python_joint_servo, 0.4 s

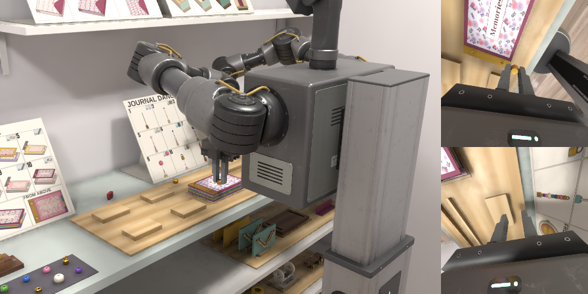R joints 104 22 -126 78 -63 19 -126, 611 -252 903, -1 0 -100, 100 4 -1, 29. L joints 102 -6 -107 107 -69 6 124, 397 -28 904, 0 0 -100, -98 -19 0, 17. Torso joints 718. Base. Camera -556 945 1466, 66 -68 -32, -71 -70 1
right.servo_j([1.820, 0.378, -2.191, 1.361, -1.100, 0.337, -2.196])
right.gripper.move(0.029)
left.servo_j([1.772, -0.105, -1.867, 1.874, -1.210, 0.096, 2.162])
left.gripper.move(0.017)
torso.move(0.718)
base.move(0.000, 0.000, 0.000)

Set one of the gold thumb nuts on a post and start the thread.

right.servo_j([1.819, 0.377, -2.191, 1.360, -1.100, 0.337, -2.197])
left.servo_j([1.766, -0.066, -1.867, 1.820, -1.227, 0.113, 2.790])
left.gripper.move(0.013)
